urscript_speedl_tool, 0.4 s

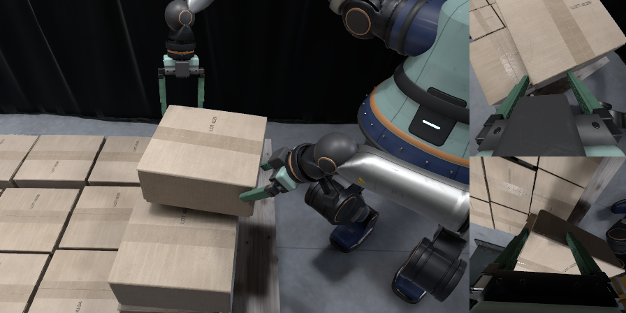R -138 546 735, -5 96 -27, 98 10 19, 80. L 42 556 500, -50 75 42, 52 -13 85, 80. Camera 1159, 0 69 72, 100 1 0

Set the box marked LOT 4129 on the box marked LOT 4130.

speedl(in_tool([-0.185, -0.117, 0.081, 0.01, 0.01, 0.01]), a=5) # right
rq_move(0) # right
speedl(in_tool([-0.017, -0.232, -0.045, -0.01, 0.00, 0.00]), a=5) # left
rq_move(0) # left
